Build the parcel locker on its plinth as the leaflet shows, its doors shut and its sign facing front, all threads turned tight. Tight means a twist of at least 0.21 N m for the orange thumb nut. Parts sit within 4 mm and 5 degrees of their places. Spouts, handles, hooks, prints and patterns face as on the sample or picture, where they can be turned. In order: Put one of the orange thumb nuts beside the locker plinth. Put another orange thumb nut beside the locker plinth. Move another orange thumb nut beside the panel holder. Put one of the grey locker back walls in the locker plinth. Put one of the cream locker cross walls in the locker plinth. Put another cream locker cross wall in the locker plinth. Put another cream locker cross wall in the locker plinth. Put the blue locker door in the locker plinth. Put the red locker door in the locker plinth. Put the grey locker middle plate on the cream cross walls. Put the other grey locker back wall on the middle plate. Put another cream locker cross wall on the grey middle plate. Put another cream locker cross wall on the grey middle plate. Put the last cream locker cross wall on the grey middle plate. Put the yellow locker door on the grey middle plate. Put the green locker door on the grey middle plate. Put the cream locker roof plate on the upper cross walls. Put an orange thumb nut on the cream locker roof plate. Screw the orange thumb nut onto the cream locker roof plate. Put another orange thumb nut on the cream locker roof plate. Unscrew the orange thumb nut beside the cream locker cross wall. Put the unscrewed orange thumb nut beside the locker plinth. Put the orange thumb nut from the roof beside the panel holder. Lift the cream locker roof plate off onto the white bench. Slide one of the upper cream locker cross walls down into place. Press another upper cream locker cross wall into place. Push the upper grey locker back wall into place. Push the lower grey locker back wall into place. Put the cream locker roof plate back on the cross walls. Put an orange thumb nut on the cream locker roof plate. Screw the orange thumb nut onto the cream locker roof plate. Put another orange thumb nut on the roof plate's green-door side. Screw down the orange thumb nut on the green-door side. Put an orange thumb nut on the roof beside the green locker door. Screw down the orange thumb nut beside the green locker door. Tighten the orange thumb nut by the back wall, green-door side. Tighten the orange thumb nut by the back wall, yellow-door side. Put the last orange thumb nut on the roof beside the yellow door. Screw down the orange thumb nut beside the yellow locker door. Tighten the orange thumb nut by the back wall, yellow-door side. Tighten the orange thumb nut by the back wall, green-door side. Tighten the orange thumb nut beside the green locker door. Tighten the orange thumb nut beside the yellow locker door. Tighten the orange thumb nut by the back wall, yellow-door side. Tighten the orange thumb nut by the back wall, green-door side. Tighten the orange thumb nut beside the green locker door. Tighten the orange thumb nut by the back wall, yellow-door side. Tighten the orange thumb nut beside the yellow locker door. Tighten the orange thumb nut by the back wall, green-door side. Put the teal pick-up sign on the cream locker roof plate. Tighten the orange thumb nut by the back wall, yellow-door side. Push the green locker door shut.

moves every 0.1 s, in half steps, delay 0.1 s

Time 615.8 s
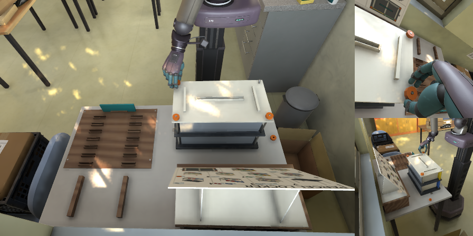C556 R493668413499600500477500403033t515523624i524570625m507571625r490540566l478539559e522538412

R500500508500358496500e444530497
R498500508500358498500e468534487
R498500508500358498500e484536482
R496500508502358500500t500501500e502538476
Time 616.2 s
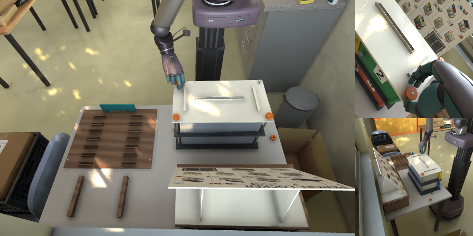C556 R493668413500600499556500417033t515523624i524570625m507571625r490540566l478539559e516543411

R496500508502358500500
R496500506502358500500
R498500504502358500500
R498500504502360500500
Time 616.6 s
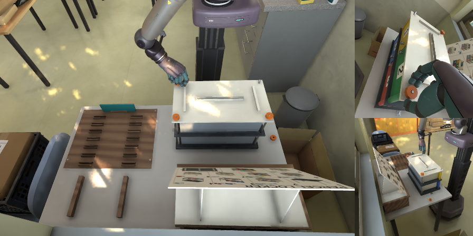C556 R493668414500600500599500485032t515523624i524570625m507571625r490540566l478539559e520549406

R500498502500360500500
R500498502500360500500
R500498502500358500500
R500500502502360502500
